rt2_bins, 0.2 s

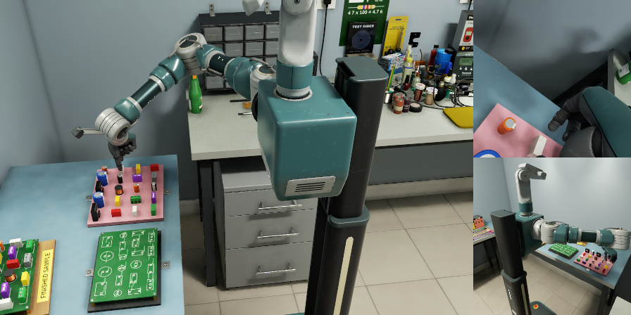R 485 -396 41, -1 0 -100, -1 -100 0, 20, tips 15 22 125, 15 71 126, 6 43 74, -10 40 66, -22 39 60. Base. Camera 295 856 885, -12 -82 -56, -99 14 0

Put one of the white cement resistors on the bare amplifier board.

0 128 128 120 128 128 128 202 128 128 128 128 128 128 128 128 128 128 128 128 128 128 128 128 128 128
